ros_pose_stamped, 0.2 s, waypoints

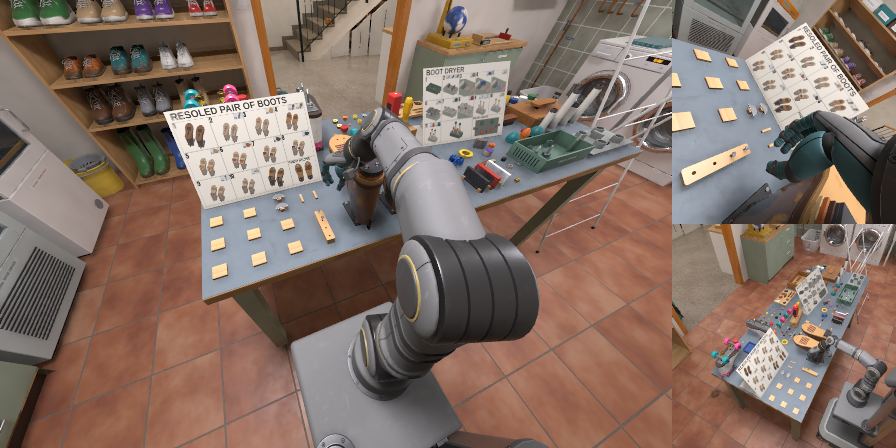R 444 -39 165, 4 2 -100, 91 42 4, 20, tips 12 23 104, 20 56 106, 5 56 106. Base. Head -22 50. Camera 11 130 553, 60 -24 -77, -37 -93 0
pose: {position: {x: 0.4436, y: -0.0394, z: 0.1649}, orientation: {x: 0.538, y: 0.843, z: 0.019, w: 0.010}}
gripper: {position: 0.0199}
thumb: {thumb_x: 0.0123, thumb_y: 0.0232, thumb_z: 0.1045}
index: {index_x: 0.0200, index_y: 0.0555, index_z: 0.1056}
middle: {middle_x: 0.0054, middle_y: 0.0559, middle_z: 0.1056}
base: {forward: 0.0000, left: 0.0000, turn_left: 0.000}
head: {pan: -0.382, tilt: 0.872}

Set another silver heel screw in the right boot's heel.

pose: {position: {x: 0.4486, y: -0.0200, z: 0.1037}, orientation: {x: 0.538, y: 0.843, z: 0.018, w: 0.010}}
gripper: {position: 0.0201}
thumb: {thumb_x: 0.0124, thumb_y: 0.0238, thumb_z: 0.1045}
index: {index_x: 0.0198, index_y: 0.0561, index_z: 0.1057}
middle: {middle_x: 0.0054, middle_y: 0.0552, middle_z: 0.1056}
head: {pan: -0.382, tilt: 0.871}
